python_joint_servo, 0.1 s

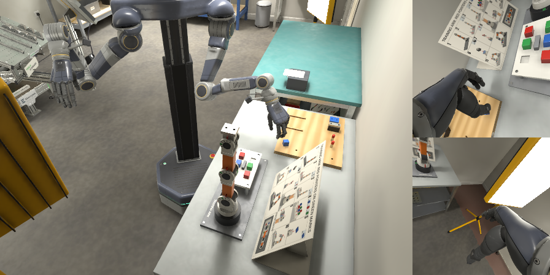R joints 83 60 -29 112 69 -115 -2, 348 -438 400, 0 0 -100, 100 0 0, 96, tips 15 -12 123, 21 106 124, 4 106 125, -13 107 122, -28 104 102. L joints -34 31 80 105 -13 -76 -42, 455 380 147, -3 11 -99, -97 -25 0, 45, tips 15 -17 125, 24 -77 126, 6 -77 125, -10 -40 66, -21 -39 60. Torso joints 643. Base. Camera 1328 -74 972, -73 11 -67, 18 98 -3
right.servo_j([1.456, 1.048, -0.513, 1.947, 1.206, -2.013, -0.035])
right.gripper.move(0.096)
right.move_thumb(0.015, -0.012, 0.123)
right.move_index(0.021, 0.106, 0.124)
right.move_middle(0.004, 0.106, 0.125)
right.move_ring(-0.013, 0.107, 0.122)
right.move_little(-0.028, 0.104, 0.102)
left.servo_j([-0.591, 0.550, 1.392, 1.834, -0.229, -1.329, -0.735])
left.gripper.move(0.045)
left.move_thumb(0.015, -0.017, 0.125)
left.move_index(0.024, -0.077, 0.126)
left.move_middle(0.006, -0.077, 0.125)
left.move_ring(-0.010, -0.040, 0.066)
left.move_little(-0.021, -0.039, 0.060)
torso.move(0.643)
base.move(0.000, 0.000, 0.000)

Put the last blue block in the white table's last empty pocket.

right.servo_j([1.456, 1.046, -0.514, 1.948, 1.204, -2.013, -0.036])
left.servo_j([-0.333, 0.534, 1.343, 1.729, -0.019, -1.424, -1.019])
left.move_middle(0.006, -0.077, 0.126)
left.move_little(-0.021, -0.039, 0.059)
